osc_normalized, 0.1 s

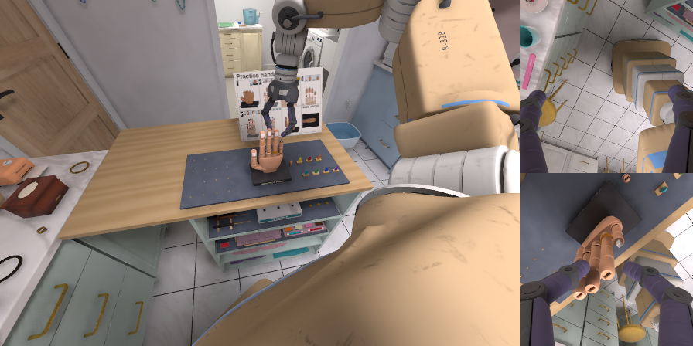R 406 -401 215, -4 13 -99, -97 -22 1, 35, tips 0 -26 146, 0 25 146. L 305 298 336, 0 0 -100, 0 -100 0, 126, tips 0 75 146, 0 -74 147. Base. Head -40 48. Camera 80 -52 536, 51 -43 -74, -65 -76 0

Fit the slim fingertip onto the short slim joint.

[0.001, -0.002, 0.046, -0.004, -0.005, -0.126, 0.44, 0.000, 0.000, 0.000, 0.000, 0.000, 0.000, 0.000, 0.000, 0.000, 0.000, 0.000, 0.000, -1.00, 0.000, 0.000, 0.000, 0.000, 0.000, 0.000, 0.000, 0.000, 0.000, 0.000, 0.000]
